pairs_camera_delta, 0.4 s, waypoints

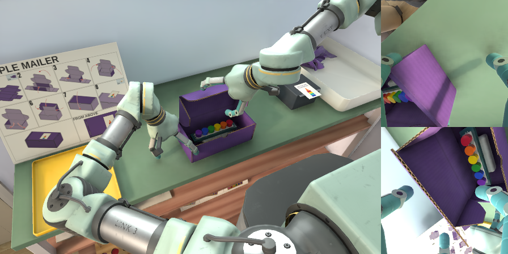R 93 -99 712, -36 11 93, -60 74 -32, 100, tips 0 -58 146, 50 29 147, -51 29 146. L -44 53 798, 33 53 78, -84 54 0, 133, tips 0 74 147, 64 -37 146, -65 -38 146. Base. Camera 665, 0 -69 -73

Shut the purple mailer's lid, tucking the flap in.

R: position x=+2 y=-4 z=-16 rotation rx=-4.5 ry=+3.6 rz=-1.5 grip=+1 thumb thumb_x=+0 thumb_y=-1 thumb_z=+0 index index_x=+0 index_y=+1 index_z=+0 middle middle_x=-1 middle_y=+1 middle_z=+0 | L: position x=+0 y=+0 z=+0 rotation rx=+0.2 ry=+0.2 rz=-0.2 grip=-15 thumb thumb_x=+0 thumb_y=+0 thumb_z=+0 index index_x=-34 index_y=+4 index_z=+3 middle middle_x=+33 middle_y=+5 middle_z=+2 | base forward=+0 left=+0 turn_left=+0.0
